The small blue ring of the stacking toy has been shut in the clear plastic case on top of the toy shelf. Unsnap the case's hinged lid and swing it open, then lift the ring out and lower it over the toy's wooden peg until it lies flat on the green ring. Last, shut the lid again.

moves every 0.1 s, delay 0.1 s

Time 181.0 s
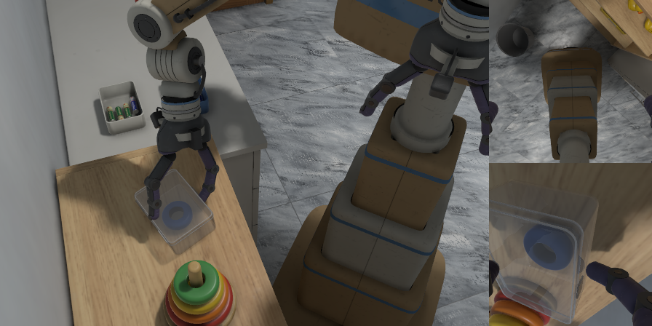C551 R477670369505590456578524558075t500430642i500521647e510569390 L557611356500600500411500545126t500575646i500426647e614531366

Ri500498500
Rt500523505i500494498
Rt500527504i500488495
Rt500530504i500484493
hold
Rt500530504i500484494
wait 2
R506510505
R509510507
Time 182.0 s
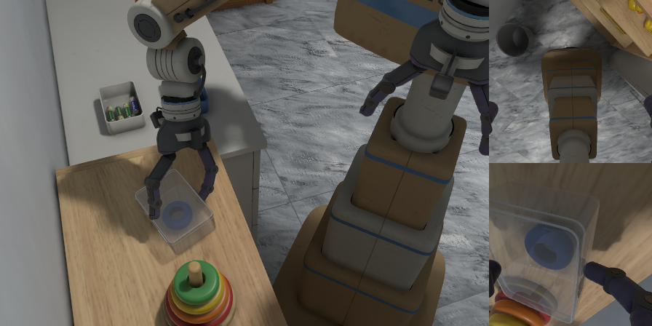C551 R477670369505590456578525558071t500431642i500519647e510569390 L557612356500600500411500545126t500575646i500426647e614531366

R510509508506500493500
R510509507
R510508507507500491500
R510507508508500490500
R510506508509500488500
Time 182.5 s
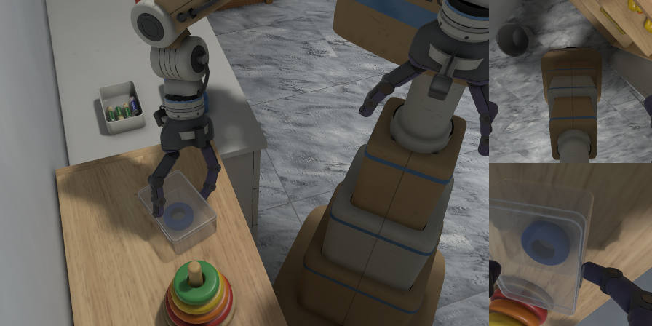C551 R479670370505590457578524558069t500431642i500516646e511568390 L556612355500600500411500545126t500575646i500426647e614531366

R509506507510500487500
R508506505511500486500
R507507505511500486500
R506507504511500485500
R506508504512500484500
